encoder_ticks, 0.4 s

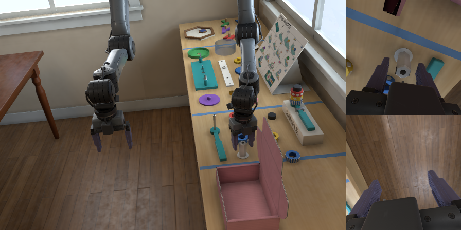R joints 25 2 5 72 -3 -97 -2, 573 -288 212, 0 0 -100, 0 -100 0, 94. L joints 7 2 -12 72 -16 -78 38, 449 168 56, 0 0 -100, 17 -98 0, 54. Torso joints 716. Base. Camera 1487 -52 915, -83 -3 -55, 4 99 -10
2333,2069,2102,2871,2017,939,2021,94,2133,2070,1915,2865,1861,1156,2475,54,716,0,0,2048

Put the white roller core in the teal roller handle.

2333,2069,2102,2871,2017,939,2021,94,2136,2071,1912,2854,1864,1164,2475,4,716,0,0,2048
